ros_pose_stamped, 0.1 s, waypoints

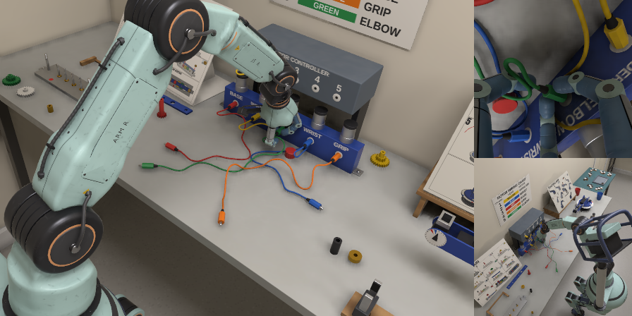R 607 -37 37, 43 9 -90, 88 17 43, 21, tips 0 -30 139, 14 1 139, -11 -2 136. Base. Camera -253 -500 729, 63 44 -64, 62 -78 8
pose: {position: {x: 0.6072, y: -0.0366, z: 0.0373}, orientation: {x: 0.621, y: 0.752, z: 0.173, w: 0.140}}
gripper: {position: 0.0206}
thumb: {thumb_x: 0.0000, thumb_y: -0.0298, thumb_z: 0.1392}
index: {index_x: 0.0138, index_y: 0.0009, index_z: 0.1387}
middle: {middle_x: -0.0111, middle_y: -0.0020, middle_z: 0.1361}
base: {forward: 0.0000, left: 0.0000, turn_left: 0.000}

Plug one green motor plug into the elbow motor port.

pose: {position: {x: 0.6078, y: -0.0369, z: 0.0372}, orientation: {x: 0.623, y: 0.750, z: 0.170, w: 0.145}}
gripper: {position: 0.0291}
thumb: {thumb_x: 0.0000, thumb_y: -0.0292, thumb_z: 0.1389}
index: {index_x: 0.0198, index_y: 0.0065, index_z: 0.1372}
middle: {middle_x: -0.0196, middle_y: 0.0056, middle_z: 0.1381}
base: {forward: 0.0003, left: 0.0005, turn_left: 0.000}
